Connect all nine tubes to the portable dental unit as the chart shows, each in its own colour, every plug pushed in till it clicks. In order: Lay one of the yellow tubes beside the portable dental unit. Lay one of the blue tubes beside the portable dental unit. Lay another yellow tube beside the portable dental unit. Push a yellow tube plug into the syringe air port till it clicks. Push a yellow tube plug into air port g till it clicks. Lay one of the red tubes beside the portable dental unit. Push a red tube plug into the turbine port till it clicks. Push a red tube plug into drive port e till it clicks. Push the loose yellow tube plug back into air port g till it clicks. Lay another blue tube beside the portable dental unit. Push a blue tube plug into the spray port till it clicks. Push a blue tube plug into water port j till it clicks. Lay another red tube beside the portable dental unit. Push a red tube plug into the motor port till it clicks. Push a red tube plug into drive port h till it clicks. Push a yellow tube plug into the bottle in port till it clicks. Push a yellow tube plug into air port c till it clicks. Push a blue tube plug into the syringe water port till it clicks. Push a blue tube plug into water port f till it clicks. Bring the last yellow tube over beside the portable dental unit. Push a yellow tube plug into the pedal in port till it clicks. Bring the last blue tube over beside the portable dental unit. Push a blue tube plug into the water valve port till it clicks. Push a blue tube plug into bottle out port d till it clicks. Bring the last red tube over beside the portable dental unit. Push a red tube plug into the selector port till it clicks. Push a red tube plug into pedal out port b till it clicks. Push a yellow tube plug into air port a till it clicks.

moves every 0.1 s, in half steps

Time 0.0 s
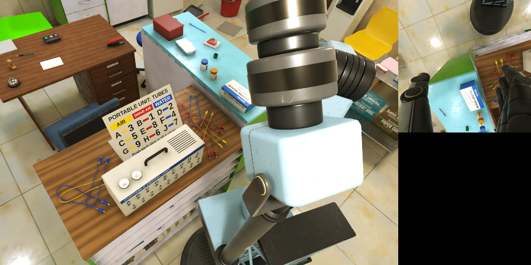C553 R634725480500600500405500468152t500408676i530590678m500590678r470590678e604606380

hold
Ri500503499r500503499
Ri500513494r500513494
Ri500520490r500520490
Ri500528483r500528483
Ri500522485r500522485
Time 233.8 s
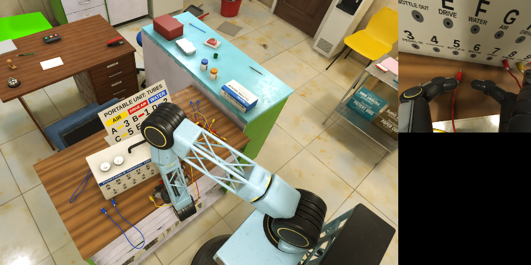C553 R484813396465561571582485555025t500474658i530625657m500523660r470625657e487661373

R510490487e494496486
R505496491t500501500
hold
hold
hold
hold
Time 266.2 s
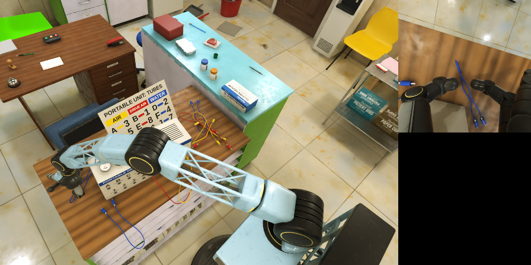C553 R373804379480598494422488562023t500476658i530625657m500522660r470624657e477670355

R500510503
R500504500500500500500
hold
hold
hold
R501504496503494500500
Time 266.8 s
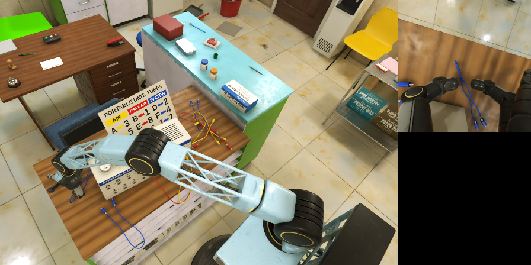C553 R373805379480598494422488562023t500476658i530625657m500522660r470624657e477672355

R498512490506486497500
R498520484508480494500
R497522480508476494500
R498522482508478494500
R500524486507482496500
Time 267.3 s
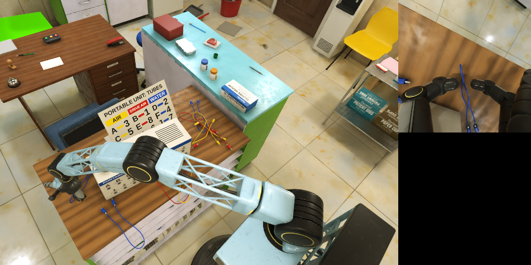C553 R372810375485599497412488546023t500476658i530625657m500522660r470624657e475677351

R500526492504490499500
R500526497
R500516500
R500504500500500500500
hold
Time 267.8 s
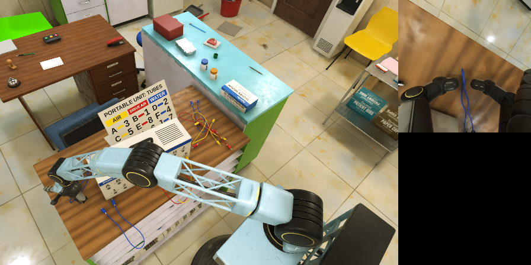C553 R372815374486599499410488542023t500476658i530625657m500522660r470624657e474682350

Rt500502500m500498500
Rt500505500m500495500
Rm500495500
Rt500504500m500495500
Rt500504500m500495500
Rm500495500
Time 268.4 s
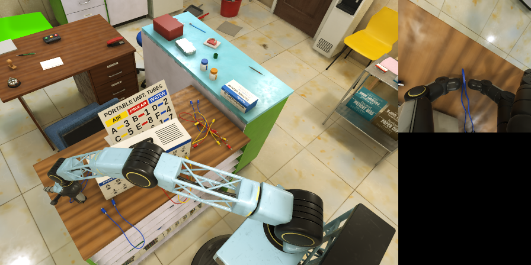C553 R372815374486599499410488542011t500481658i530625657m500516660r470624657e474682350

Rt500504500m500495500
Rt500504499m500495499
Rt500504499m500495499
Rt500505500m500495500
Rt500504500m500495500
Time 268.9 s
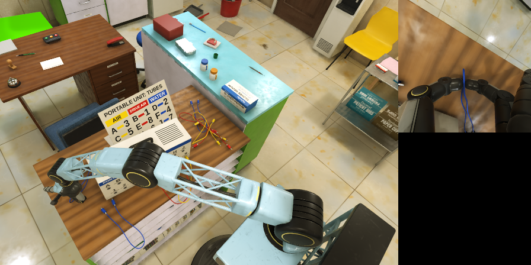C553 R372815374486599499410488542000t500486658i530625657m500509660r470624657e474682350

Rt500505500m500495500
Rt500503498m500495497r500500501
Rt500509494i500497503m500485491r500495505
Rt500515490i500493506m500477484r500493506
Rt500516489i500491508m500475482r500491508
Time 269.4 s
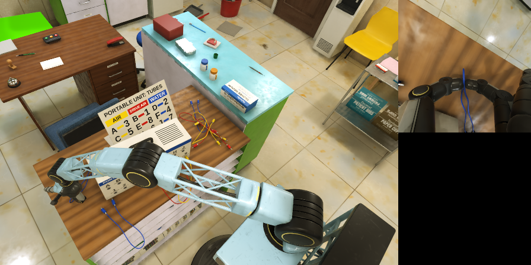C553 R372815374486599499410488542000t500487658i530622660m500508660r470621660e474682350

Ri500492506r500492507
Rt500514491i500495504m500477485
Rt500508495i500502498m500486492r500500499
Rt500498499i500510492m500500498r500505496
Rt500493501i500508494m500509501
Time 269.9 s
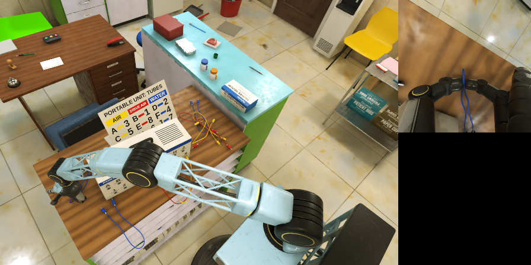C553 R372815374486599499410488542000t500487657i530614666m500508659r470613667e474682350

Rt500493501i500507495m500510501r500507494
Rt500494501i500505496m500510502r500505496
Ri500505495m500504501r500505496
Rt500499500m500501500
R500496500m500499500r500505496
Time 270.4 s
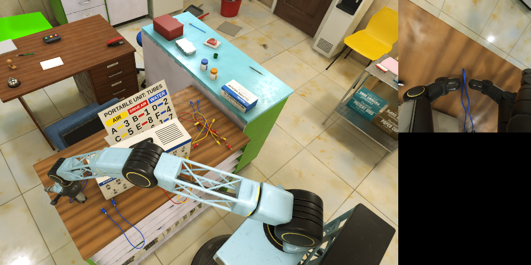C553 R372815374486599499410488542014t500480658i530623658m500518660r470620661e474682350

R500488500r500504496
R500482500t500503500m500497500
Rt500505500m500495500
Rm500495500
Rt500504500m500495500
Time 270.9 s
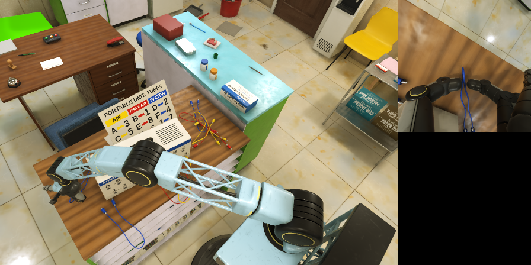C553 R372812374486599499410488542006t500484658i530624657m500514660r470620661e474680349

Rt500504500m500495500
R503498500m500495500
Rt500504500m500495500
Rt500504500m500494500
Rt500505499m500494499
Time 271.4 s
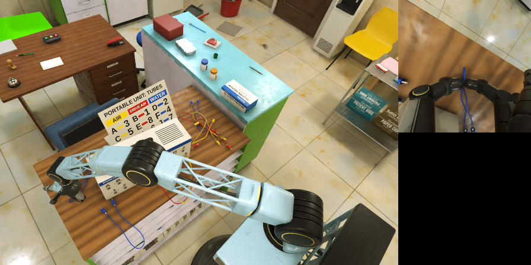C553 R372812374486599499410488542000t500487659i530624657m500508662r470620661e474680350

Rt500502499m500496498
Rt500508495i500496503m500487492r500502498
Rt500513491i500494505m500479485r500498501
Rt500516488i500492506m500475481r500495504
Rt500516489i500492506m500476482r500494505
Ri500492506r500496503
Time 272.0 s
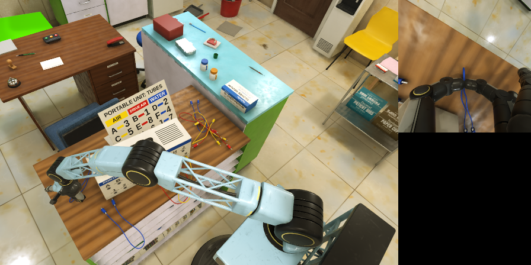C553 R372812374486599499410488542000t500489658i530615664m500507660r470612667e474680350

Ri500492505m500476483r500497502
Ri500492505r500497502
R500494500i500492505r500497502
R499478501i500494504r500497502
R499460504i500494504
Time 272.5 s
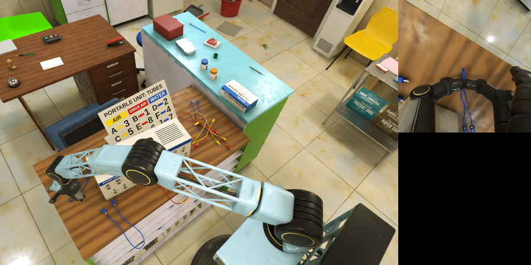C553 R372809374486599499410488542000t500489658i530604671m500507660r470608670e474678349

R502450510501502501500i500493504
R500442520i500493504
R498432537501502501500i500493504
R498424551501504501500
R498418557
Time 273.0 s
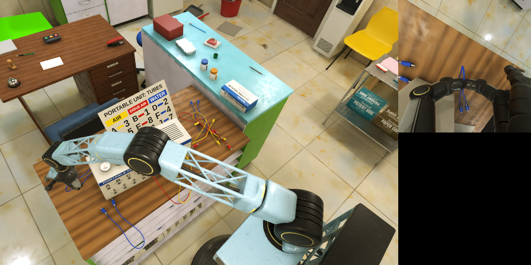C553 R372791383484599500411486544000t500489658i530595676m500507660r470607671e477666352

R498416557501504501500
R497416555
R497418555501504501500
R495420554500504503500
R497424550
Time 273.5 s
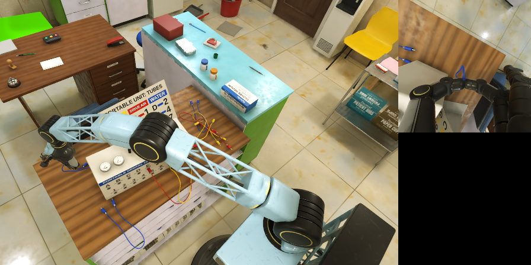C553 R371769398482598502413483546000t500489658i530595677m500507660r470607671e482656358

R499442535500502500500
R498464523
R497482511
R500492506
hold
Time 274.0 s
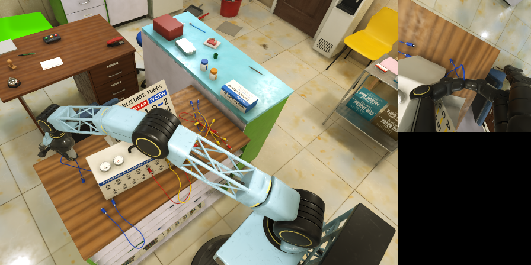C553 R371761402482598502413483547000t500489658i530595677m500507660r470607671e483654360

R501498501501500501500
R500500500
hold
hold
R500498500
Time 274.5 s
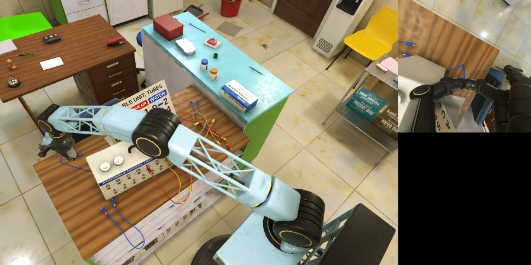C553 R371761403482598502413483547000t500489658i530595677m500507660r470607671e483653360

R500488500e501488504
R501472501e501472504
R501458501e501460501
R501450499e501454499
R501446499e501452499
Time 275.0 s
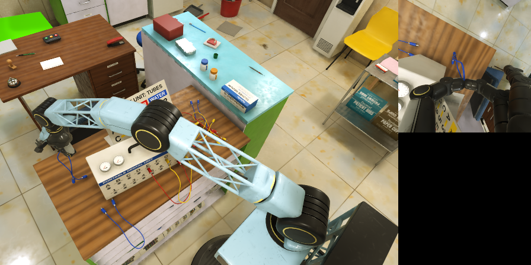C553 R371751403481598502413482547000t500489658i530595677m500507660r470607671e484645361

R500456500e500460500
R500460500e500462500
R500462500e500460500
R501458499e500458500
R503458500e500460500
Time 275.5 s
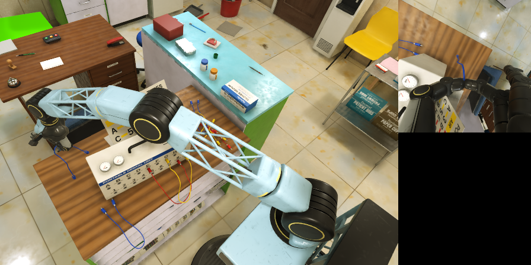C553 R371740402482598502413483547000t500489658i530595677m500507660r470607671e484634361

R501462501e500464500
R500466500e500466500
R500468500e499466499
R500472500e497468500
Re499482501
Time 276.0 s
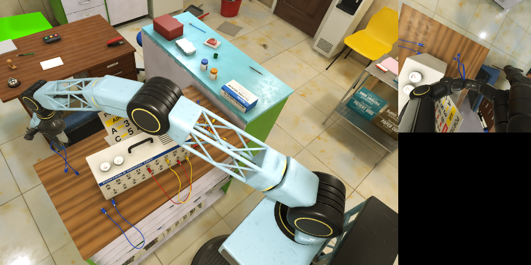C553 R371731402482598502413483547000t500489658i530595677m500507660r470607671e484624361

hold
hold
R500494500
hold
hold
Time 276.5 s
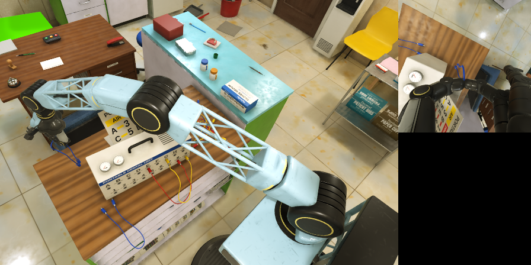C553 R371731403482598502413483547000t500489658i530595677m500507660r470607671e484624361

hold
hold
hold
hold
hold
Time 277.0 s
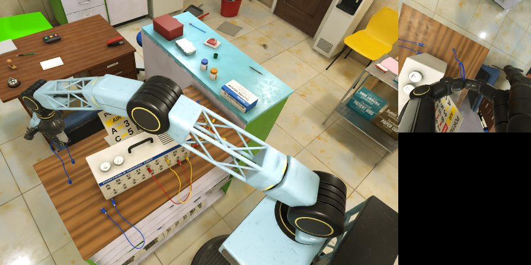C553 R371731403482598502413483547000t500489658i530595677m500507660r470607671e484624361

hold
hold
hold
hold
hold
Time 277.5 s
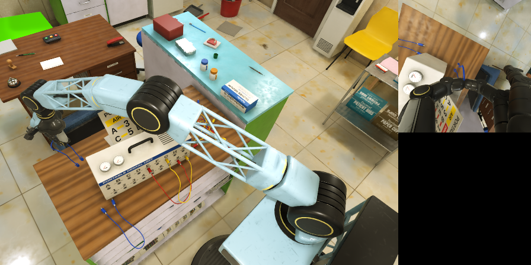C553 R371731403482598502413483547000t500489658i530595677m500507660r470607671e484624361

hold
hold
hold
hold
hold
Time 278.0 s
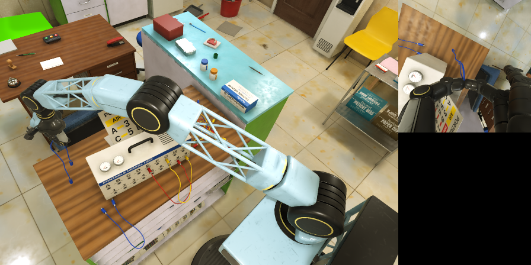C553 R371731403482598502413483547000t500489658i530595677m500507660r470607671e484624361

hold
hold
hold
hold
hold
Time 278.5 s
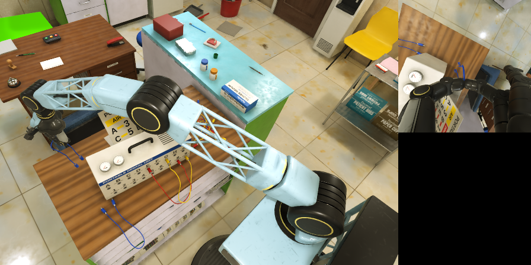C553 R371731403482598502413483547000t500489658i530595677m500507660r470607671e484624361

hold
hold
hold
hold
hold
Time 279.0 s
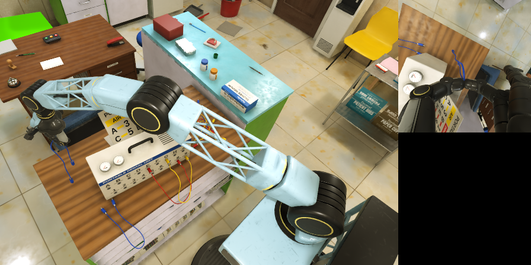C553 R371731403482598502413483547000t500489658i530595677m500507660r470607671e484624361

hold
hold
hold
hold
hold
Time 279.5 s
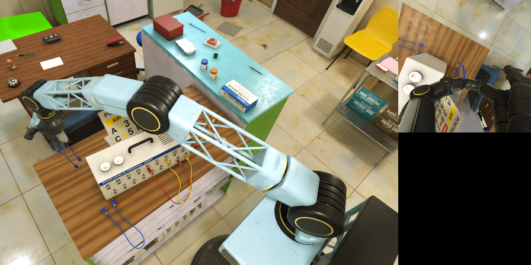C553 R371731403482598502413483547000t500489658i530595677m500507660r470607671e484624361

hold
hold
hold
hold
hold
